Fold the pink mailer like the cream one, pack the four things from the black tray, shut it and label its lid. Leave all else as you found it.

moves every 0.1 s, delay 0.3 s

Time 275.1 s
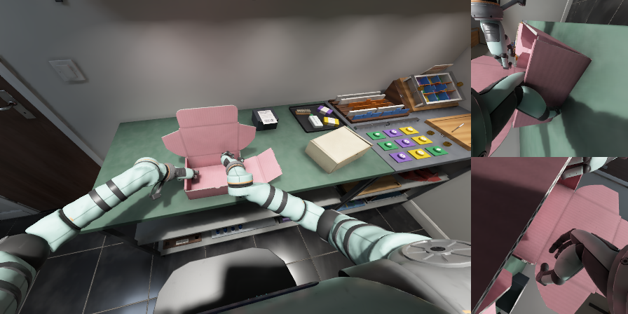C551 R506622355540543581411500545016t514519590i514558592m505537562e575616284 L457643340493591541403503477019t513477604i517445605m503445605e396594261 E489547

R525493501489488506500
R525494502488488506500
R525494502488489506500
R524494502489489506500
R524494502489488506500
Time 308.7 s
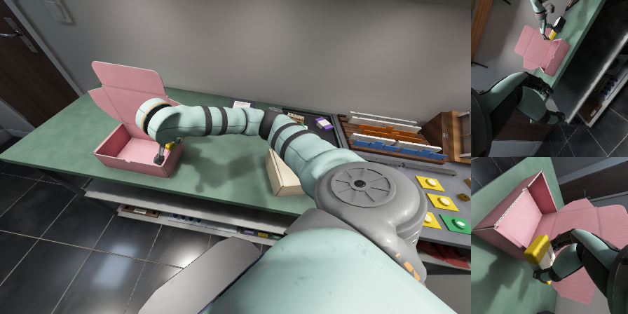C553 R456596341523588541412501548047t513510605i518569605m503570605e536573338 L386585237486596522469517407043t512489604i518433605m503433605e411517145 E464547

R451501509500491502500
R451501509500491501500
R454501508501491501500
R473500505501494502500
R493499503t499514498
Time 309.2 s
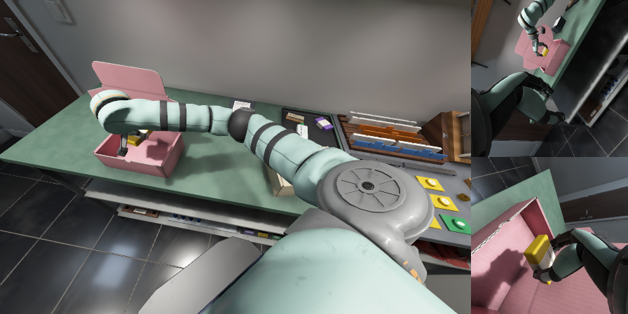C553 R424597345516588544405502531047t513510605i518569605m503570605e512569330 L386585237486596522469517407043t512489604i518433605m503433605e411517145 E464547

R502498503
hold
hold
hold
R502499500
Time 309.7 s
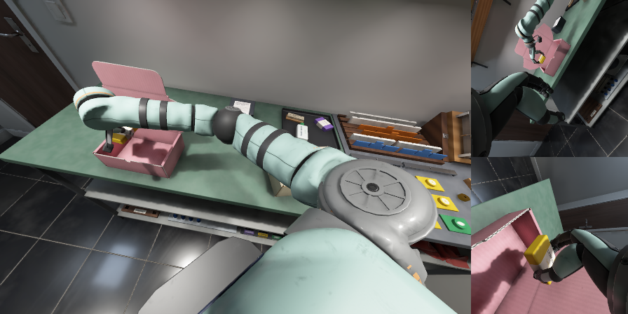C553 R416598347512588546403500526048t512509604i518569605m503570605e507567327 L386585237485596522469517407043t512489604i518433605m503433605e411517145 E464547

R502499501
hold
hold
hold
R502513498t501515499
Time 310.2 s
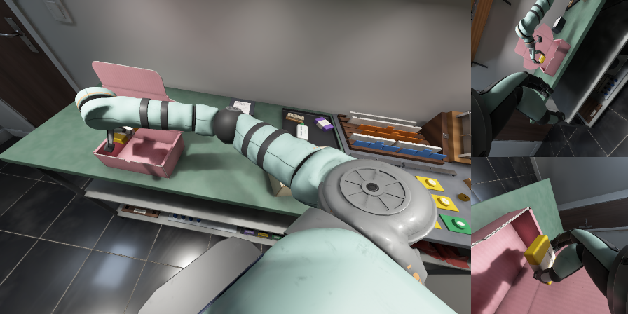C553 R417598347512588546403500526048t512509604i518569605m503570605e507567327 L386585237486596522469517407043t512489604i518433605m503433605e411517145 E464547

R502528497
R502532498
R502532499
R502532499
R502530500
R502521499
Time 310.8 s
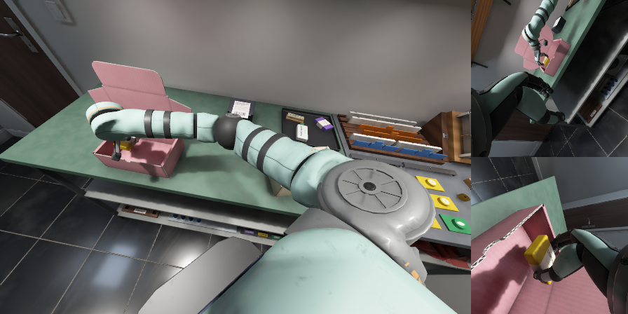C553 R417610346512588546403500526047t512509605i518569605m503570605e508574325 L386585237486596522469517407043t512489604i518433605m503433605e411517145 E464547

R501511499t501511499i500493500m500496500
R501505500t500504500i500498500m500499500
Rt500499500i500501500m500501500
R502500499t500499500i500501500m500501500
Rt500498500i500502500m500502500
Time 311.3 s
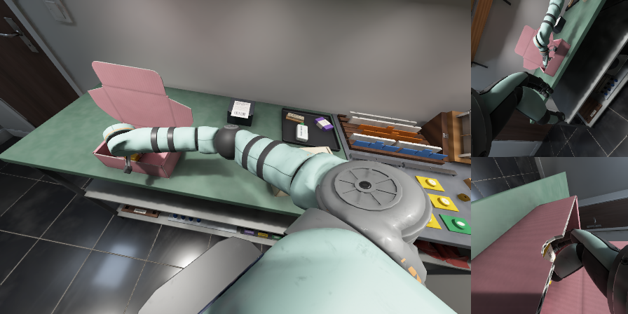C553 R417623346512588546403500526048t512509605i518569605m503570605e508578322 L386585237486596522469517407043t512489604i518433605m503433605e411517145 E464547

Rt500498500i500502500m500502500
Rt500494500i500505500m500505500
Rt501494500i500506500m500505500
Ri500504500
R502497500t501498500
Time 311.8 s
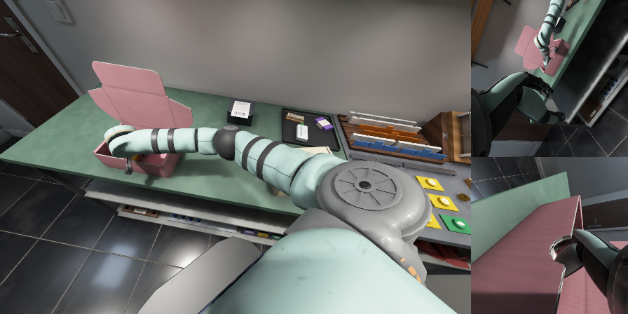C553 R417624346512588546403500526054t512506605i518572605m503573605e508579322 L386585237486596522469517407043t512489604i518433605m503433605e411517145 E464547

hold
hold
hold
R502488499
R502477499
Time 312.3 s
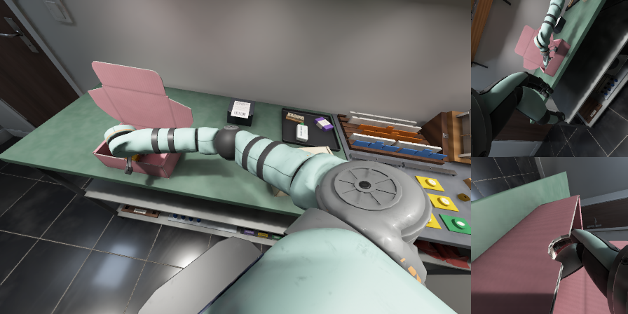C553 R417623346512588546403500526064t513501605i518577605m503577605e508579323 L386585237486596522469517407043t512489604i518433605m503433605e411517145 E464547

R501463500e498482508
R503451499499500500500
R513451498498502501500
R524459497496505502500
R539475496493508504500
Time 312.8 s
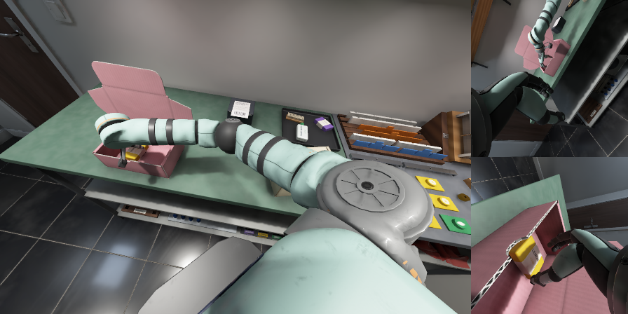C553 R417608346512588545403500525064t513501605i518577605m503577605e509572326 L386585237486596522469517407043t512489604i518433605m503433605e411517145 E464547

R551489495491510505500i500501500m500501500
R555495495490511505500
R555496495489512505500t500499500e545508513
R556496494489512505500
R556497494489511504500i500501500m500501500
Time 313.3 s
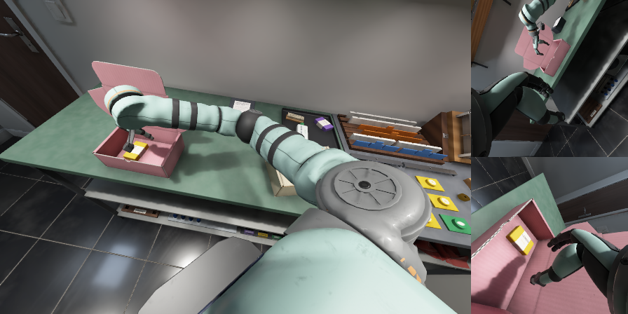C553 R436596344510594534407497538064t513501605i518577605m503577605e521573333 L386585237486596523469517407043t512489604i518433605m503433605e411517145 E464547

R555497494490511504500
R556497495490512505500
R556497500490513504500
R556497505491513503500
R554498512493514503500
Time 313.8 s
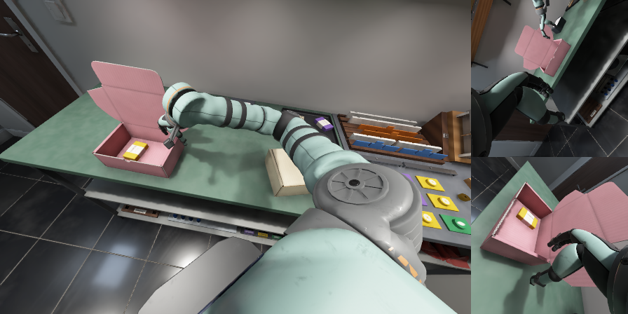C553 R468594340504599512419496559066t513500605i518578605m503578605e554575339 L386585237486596523469517407043t512489604i518433605m503433605e411517145 E464547

R552499519495516502500e552488487
R548499526497517501500e545486486
R545500531499517500500e539486485
R543500534500516499500
R543499535500516499500
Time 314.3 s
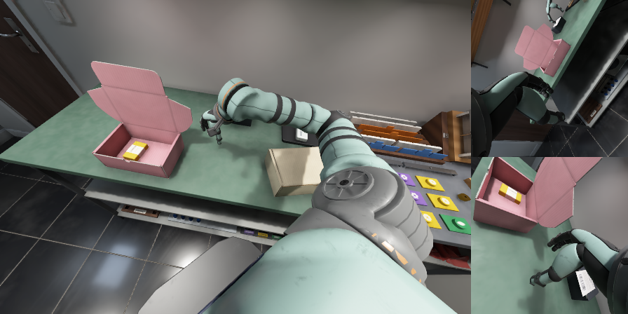C553 R496594348500600500439500579066t513500605i518579605m503578605e583568333 L386585237486596523469517407043t512489604i518433605m503433605e411517145 E464547

R543499534500517500500
R543499533501517500500e521487486
R542499533501517499500
R543499533500517499500
R543500532500517500500
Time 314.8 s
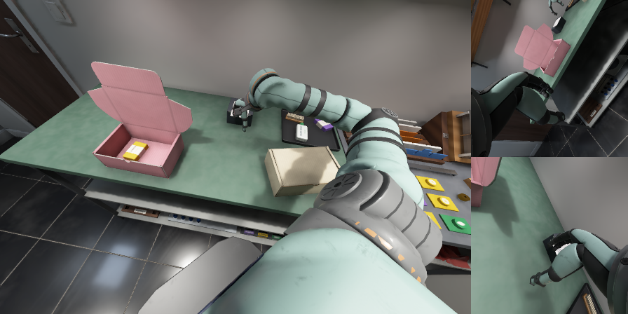C553 R520594367499600499466500594066t513500605i518579605m503578605e600560325 L386585237486596522469517407043t512489604i518433605m503433605e410517146 E464547

R544500531501517500500e509493492
R546499528501518499500e510494491
R547500526501518499500
R547500523501519499500
R547500520500519499500
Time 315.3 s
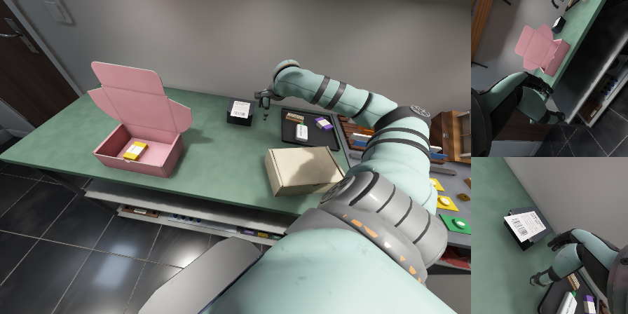C553 R541594384499600499495501600066t513500605i518579605m503578605e605554320 L386585237486596522469517407043t512489604i518433605m503433605e410517145 E464547

R547500518500519500500
R547501515501519500500
R547500513501519499500e503498497
R547500510500519499500e502501498
R547501508500519499500
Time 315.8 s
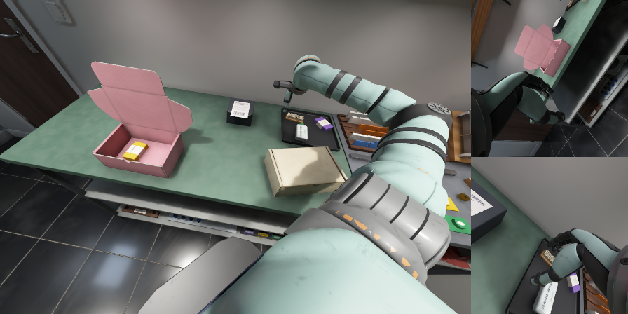C553 R570595397499600500534500594066t513500605i518579605m503578605e609549316 L386585237486596522469517407043t512489604i518433605m503433605e410517145 E464547

R547501506500519499500
R546501505500519499500
R546501504500519499500
R546501503500519499500
R546502503500518500500
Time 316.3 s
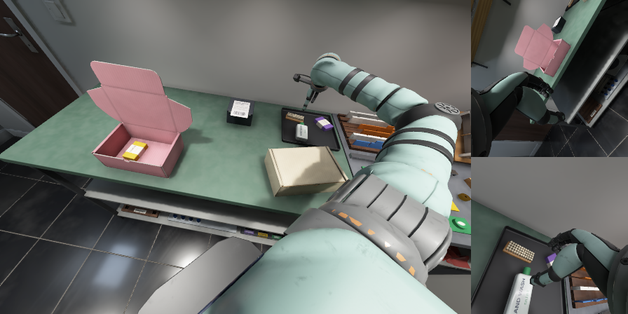C553 R595595402500600500565501576066t513500605i518579605m503578605e610549315 L386584237485596522469517407043t512489604i518433605m503433605e410517145 E464547

R546504504500518500500
R544508503500518499500
R531521502500513499500
R518531501500508499500
R507522499
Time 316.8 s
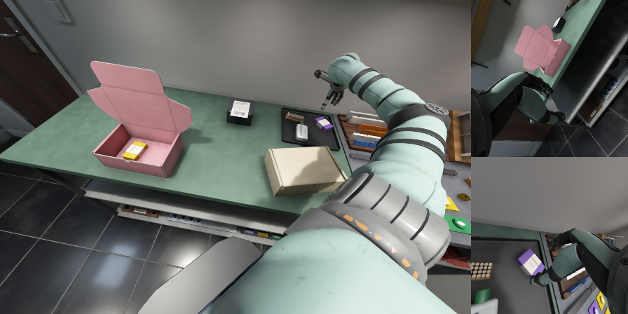C553 R618597405499600500585501552066t513500605i518579605m503578605e608551317 L386584237485596522469517407043t512489604i518433605m503433605e410517145 E464547

R501507498
R500500498
hold
R499501499
R499514499
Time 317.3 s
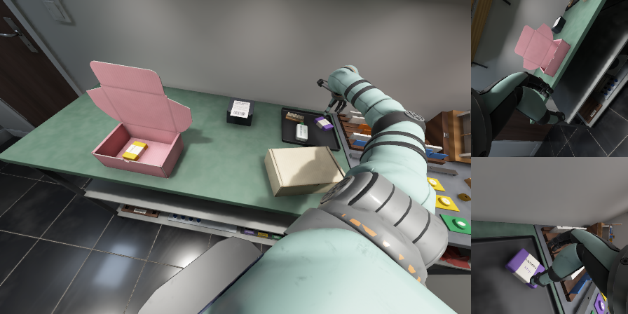C553 R625607405500600500590501543066t513500605i518579605m503578605e605558320 L386584237485596522469517407043t512489604i518433605m503433605e410517145 E464547

R500527499501501500500
R500529499
R499525499t500501500i500497500m500497500
R499517498t500504500i500496500m500496500
R500508498i500496500
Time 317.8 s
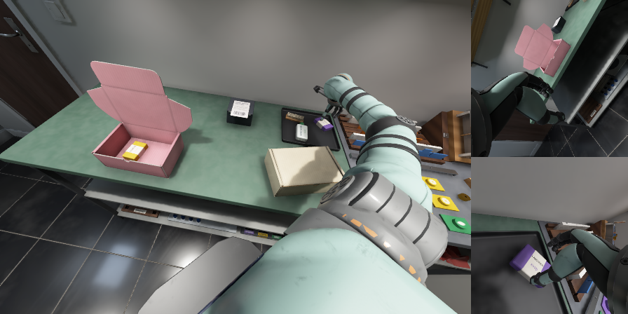C553 R625617405500600500591500542066t513500605i518579605m503578605e604563320 L386584237485596522469517407043t512489604i518433605m503433605e410517145 E464547

R501502499t500501500i500499500m501500500
R500499499t500503500i500496500m500498500
Rt500501500i500499500m500499500
Rt500502500i500497500
Rt500507500i500495500m500497500
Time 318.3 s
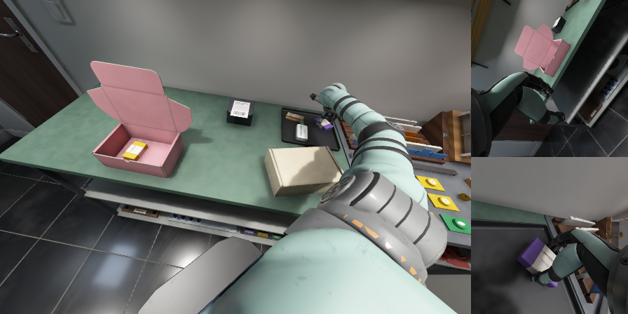C553 R625622405500600500591500542060t513503605i518575605m503575605e603566321 L386584237485596522469517407043t512489604i518433605m503433605e410517145 E464547

Rt500513500i500491500m500495500
Rt501513499i500491499m500494499
Rt501513498i500490499m500494499
Ri499489499m500494499
Rt501513499
hold
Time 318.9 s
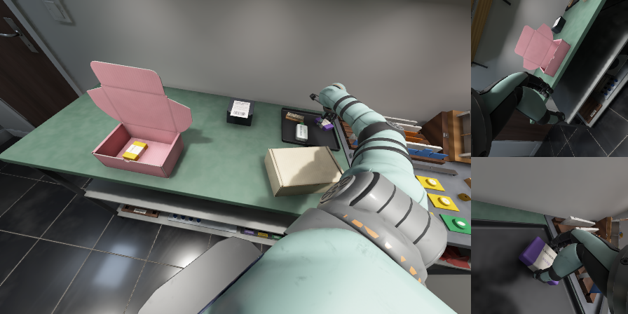C553 R625622405500600500591500542048t513509605i518569605m503570605e603566321 L386584237485596522469517407043t512489604i518433605m503433605e410517145 E464547

Rt501514499i500490499
hold
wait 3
R499498498
hold
hold
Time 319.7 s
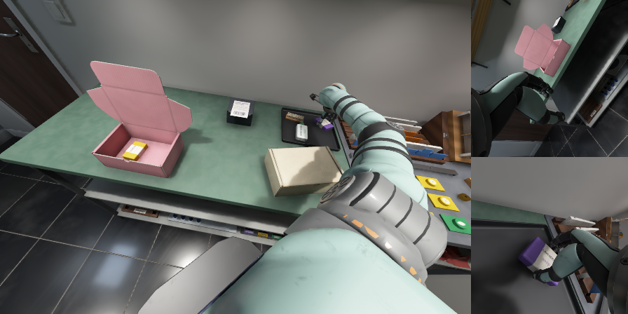C553 R625622405500600500591500542048t513508605i518568605m503569605e603566321 L386584237485596522469517407043t512489604i518433605m503433605e410517145 E464547

hold
R500482499
R500466499
R499455498
R497450498500499500500
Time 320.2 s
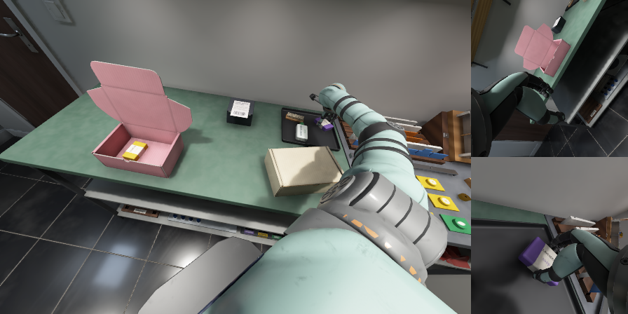C553 R625622405500600500591500542048t513508605i518568605m503569605e603566320 L386584237485596522469517407043t512489604i518433605m503433605e410517145 E464547

R485453497499494500500
R471462495499489500500
R461477494500485500500
R456490494500482500500
R453496494500481501500
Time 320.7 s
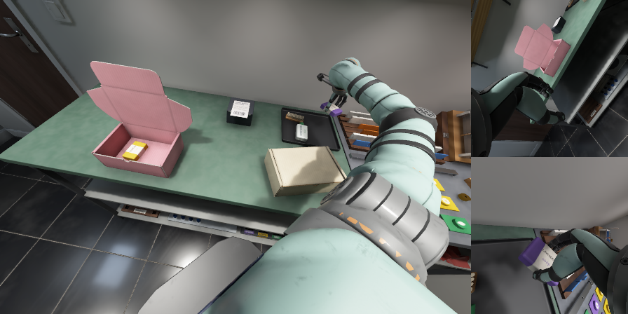C553 R618596404500600500586500550048t513508605i518568605m503569605e608551318 L386584237485596522469517407043t512489604i518433605m503433605e410517145 E464547

R453498494500481501500
R453499493500481501500
R453499493500481501500
R453499492500481501500
R453498491500481501500
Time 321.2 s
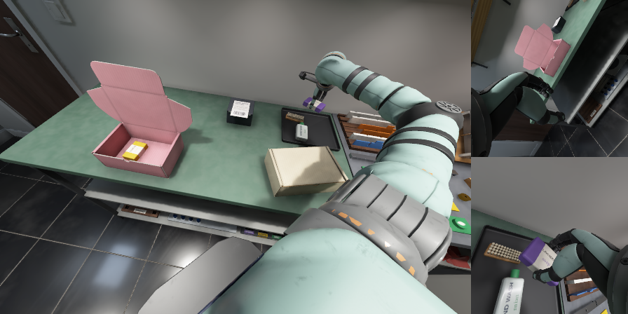C553 R595594401501600500566499575048t513508605i518568605m503569605e610548315 L386584237485596522469517407043t512489604i518433605m503433605e410517145 E464547

R453498488499481501500
R453499486499481501500
R453499484500481501500
R453498481500481501500
R453498478500481501500
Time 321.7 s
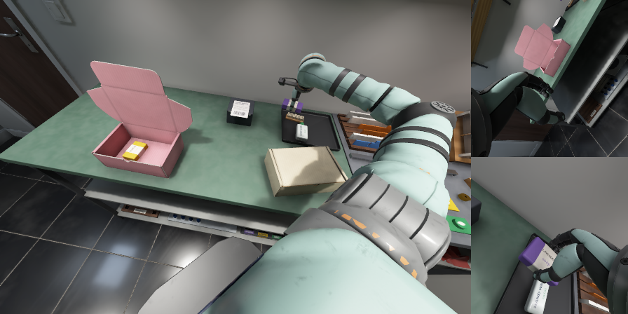C553 R567594396501600500532500595048t513508605i518568605m503569605e609549317 L386584237485596522469517407043t512489604i518433605m503433605e410517145 E464547

R452499476500481501500e493512507
R453499473500481501500e491514508
R454498471499481501500
R455498468499482501500
R455499466500482501500
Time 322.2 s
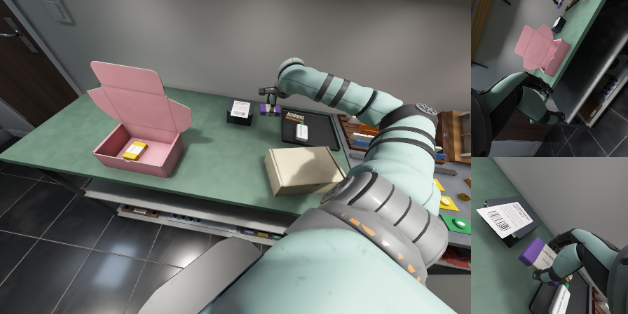C553 R541594384501600501497500600048t513508605i518568605m503569605e605554320 L386585237485596522469517407043t512489604i518433605m503433605e410517145 E464547

R456499465500482501500
R457498464499483501500e481517513
R457498464499483501500
R457498464499483501500
R457498464500483501500
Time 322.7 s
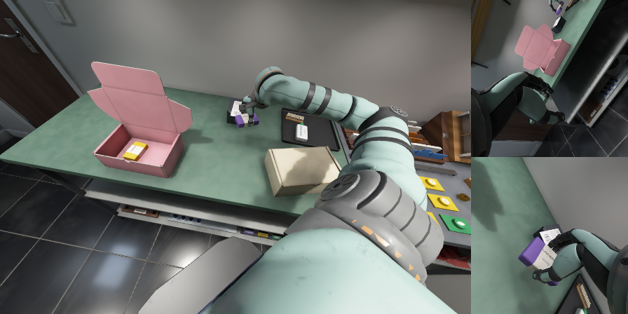C553 R519594367501600501467500595048t513508605i518568605m503569605e600558325 L386585237485596522469517407043t512489604i518433605m503433605e410517146 E464547

R457498465500483501500
R456498467499482501500e461520514
R454499471499482501500
R451500478500482501500
R449501485500482501500
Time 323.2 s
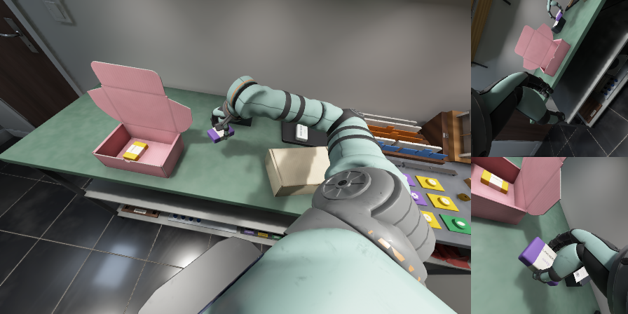C553 R493594346501600500436500577048t513508605i518568605m503569605e580569335 L386585237485596522469517407043t512489604i518433605m503433605e411517145 E464547

R447502493500482501500
R446502500500483501500
R447502504500483501500e451511497
R447503506500483501500e452508494
R447503506500483501500e452503492
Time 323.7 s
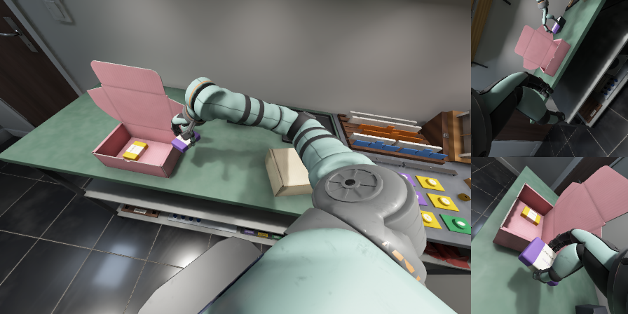C553 R468595340501600500416500554048t513508605i518568605m503569605e559575338 L386584237485596522469517407043t512489604i518433605m503433605e411517145 E464547

R451502506500485501500
R471501504500491501500
R492499501
hold
R503498501501500502500
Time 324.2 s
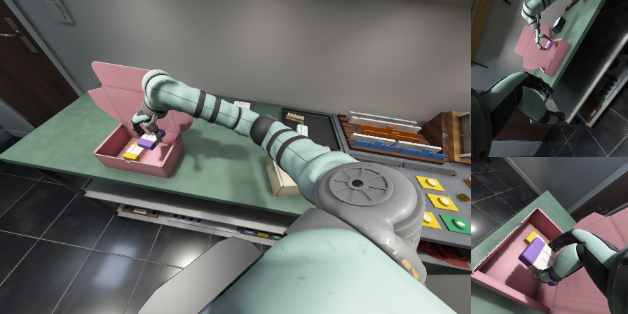C553 R439598342501600499403502526048t513508605i518568605m503569605e531577335 L386585237486596522469517407043t512489604i518433605m503433605e412517145 E464547

hold
hold
hold
hold
R502499500t500514498m501497500
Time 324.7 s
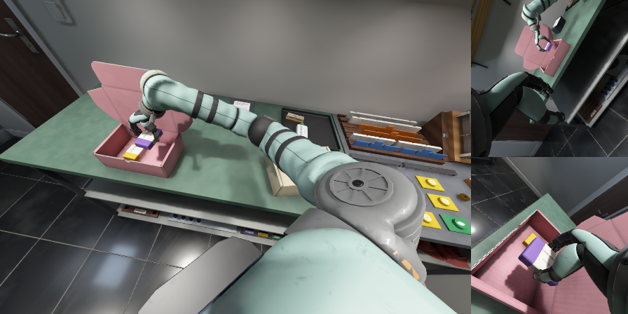C553 R439598343500600500403500525048t513508605i518568605m503569605e531578335 L386585237486596522469517407043t512489604i518433605m503433605e411517145 E464547

R503499501
hold
hold
hold
R501513499
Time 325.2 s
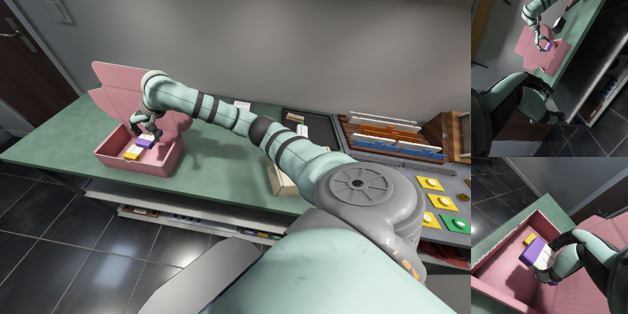C553 R439598343500600500403499525048t512509604i518568605m504569605e531578335 L386585237486596522469517407043t512489604i518433605m503433605e411517145 E464547

R501527499
R502532500500500500500
R502533500
R501532499
R501530499500500500500t502514499m500496500
R502520499
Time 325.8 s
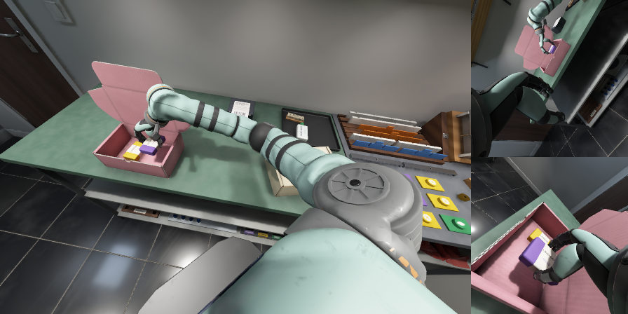C553 R439610343500600500403500525048t512509604i518568605m504569605e533585331 L386585237486596522469517407043t512489604i518433605m503433605e411517145 E464547

R502511500t502511499i499493499m500497499
R501504500t500504500i500498500m500499500
R501501500t499500500i500501500m500501500
Rt499499500i500501500m500502500
Rt499498500i500502500m500502500
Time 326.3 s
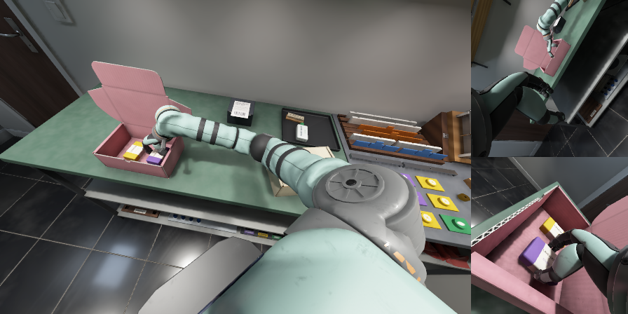C553 R439623343500600500403500525048t513508604i518568605m504569605e534590329 L386585237486596522469517407043t512489604i518433605m503433605e411517145 E464547

Rt500498500i500502500m500503500
Rt500495500i500506500m500506500
Rm500505500
Rt500497500m500503500
Re500497502
Re502488509
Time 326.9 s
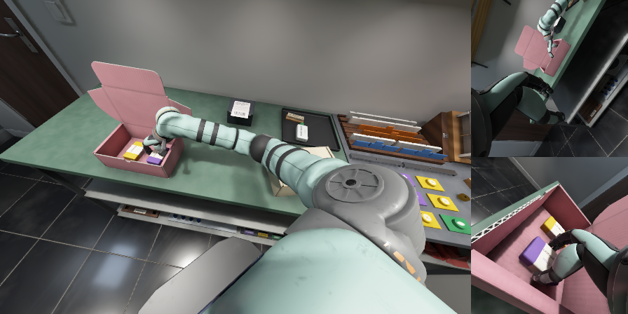C553 R439623343500600500403500525058t512504604i518574605m504575605e534590329 L386585237486596522469517407043t512489604i518433605m503433605e411517145 E464547

Re503479514
Re503476515
Re502481510
hold
Rt500501500
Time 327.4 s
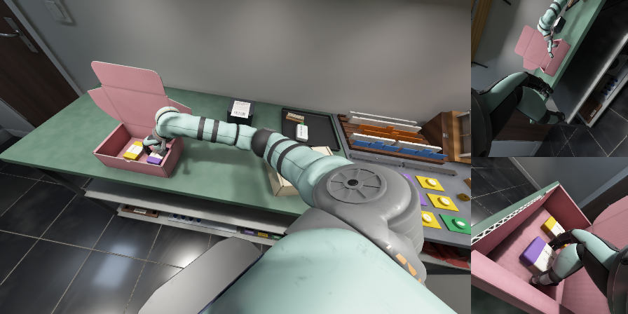C553 R439623343500600500403500525062t512502604i518576605m504576605e535582334 L386585237486596522469517407043t512489604i518433605m503433605e411517145 E464547

hold
hold
R501489499
R501477499
R502462500
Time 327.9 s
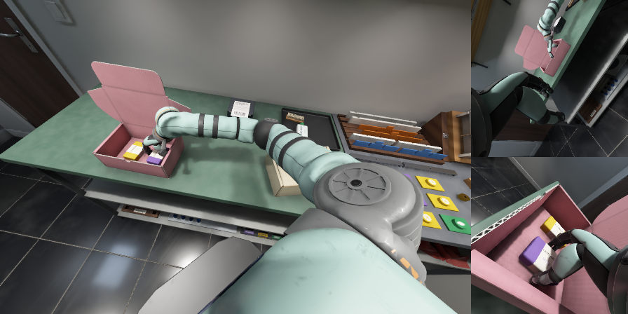C553 R439623343500600500403500525061t512502604i518576605m504576605e535580335 L386585237486596522469517407043t512489604i518433605m503433605e411517145 E464547

R504451500t501499500
R513452498502500500500
R526459496504500499500i500501500m500501500
R541475494506500498500t500499500
R551489493507500497500t500498500i500502500m500502500
